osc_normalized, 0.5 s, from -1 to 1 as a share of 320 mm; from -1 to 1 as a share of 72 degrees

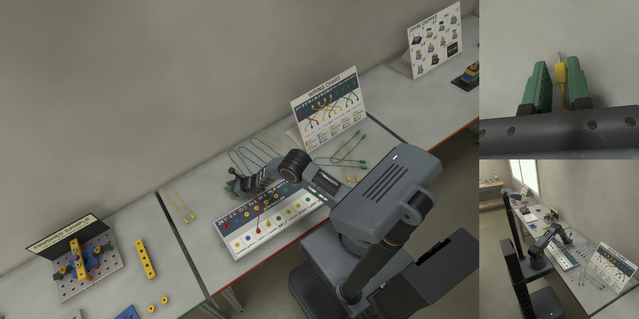R 620 294 27, 63 57 -53, 67 -74 0, 21. Base. Camera -132 478 1287, 55 -20 -81, -50 -85 -13

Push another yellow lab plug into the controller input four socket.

[-0.001, 0.000, -0.010, 0.000, 0.000, 0.000, 1.00, 0.000, 0.000, 0.000]
